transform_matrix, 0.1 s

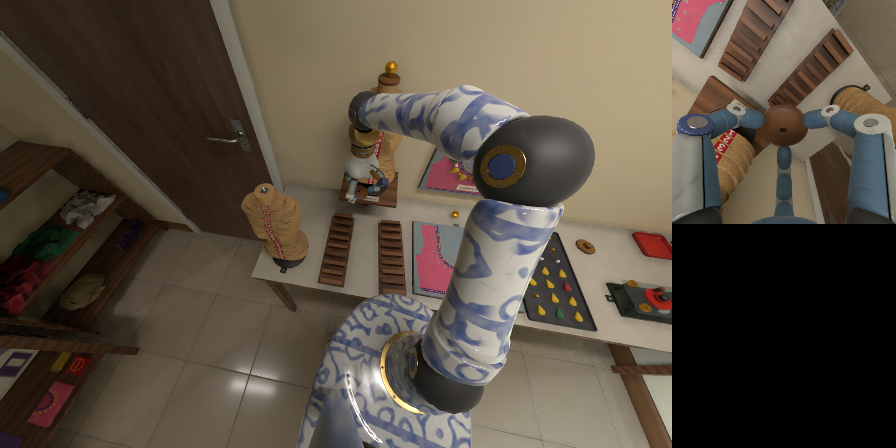R 451 257 307, -2 -3 -100, -37 93 -2, 47, tips 0 -32 134, 27 15 134, -28 16 135. Base. Camera 5 174 831, 50 18 -84, 33 -94 0
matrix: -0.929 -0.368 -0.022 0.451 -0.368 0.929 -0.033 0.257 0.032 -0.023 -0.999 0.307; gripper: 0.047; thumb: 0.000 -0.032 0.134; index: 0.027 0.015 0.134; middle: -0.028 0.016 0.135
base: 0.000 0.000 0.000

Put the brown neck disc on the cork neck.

matrix: -0.931 -0.365 -0.024 0.433 -0.365 0.931 -0.033 0.300 0.034 -0.022 -0.999 0.333; gripper: 0.032; thumb: 0.000 -0.027 0.132; index: 0.024 0.013 0.133; middle: -0.023 0.010 0.132
